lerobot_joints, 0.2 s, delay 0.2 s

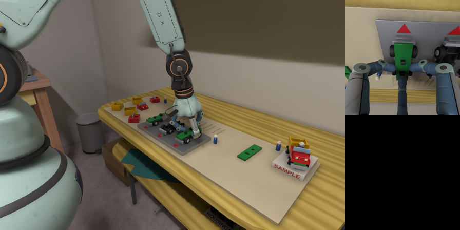R joints 13 29 122 30 9 -103, 446 -90 47, 24 0 -97, 45 88 12, 25, tips 0 -23 133, 21 12 133, -12 7 129. Torso joints 290. Base. Camera -1 -508 384, 59 69 -41, 75 -66 -2
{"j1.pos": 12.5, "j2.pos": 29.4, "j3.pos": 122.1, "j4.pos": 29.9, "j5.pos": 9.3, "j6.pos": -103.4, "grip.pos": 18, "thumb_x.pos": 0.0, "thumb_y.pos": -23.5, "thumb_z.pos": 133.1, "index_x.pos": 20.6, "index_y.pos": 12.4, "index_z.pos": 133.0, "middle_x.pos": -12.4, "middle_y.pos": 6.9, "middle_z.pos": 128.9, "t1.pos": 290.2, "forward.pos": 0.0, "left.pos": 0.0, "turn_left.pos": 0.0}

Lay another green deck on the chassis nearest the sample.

{"j1.pos": 12.6, "j2.pos": 29.2, "j3.pos": 122.1, "j4.pos": 29.5, "j5.pos": 9.4, "j6.pos": -103.0, "grip.pos": 24, "thumb_x.pos": 0.0, "thumb_y.pos": -28.8, "thumb_z.pos": 133.1, "index_x.pos": 25.7, "index_y.pos": 15.5, "index_z.pos": 133.2, "middle_x.pos": -17.4, "middle_y.pos": 9.9, "middle_z.pos": 129.0, "t1.pos": 290.2, "forward.pos": -0.2, "left.pos": 0.1, "turn_left.pos": 0.0}
